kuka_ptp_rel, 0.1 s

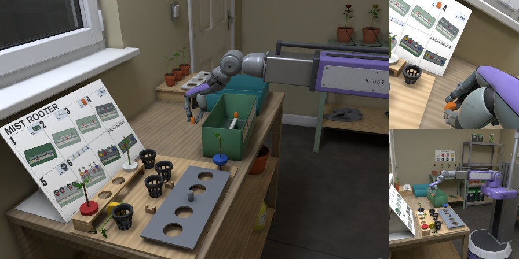R joints -4 93 107 -1 -52 20, 764 69 151, 8 19 -98, 98 -20 4, 7, tips 15 35 121, 24 57 122, 6 56 123, -8 28 64, -17 31 56. Torso joints 610. Camera 338 1007 616, 37 -82 -44, -92 -39 -5

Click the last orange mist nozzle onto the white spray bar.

PTP_REL {A1 2.38, A2 0.15, A3 -13.8, A4 4.15, A5 -0.59, A6 -6.88}
GRIP(0.0)
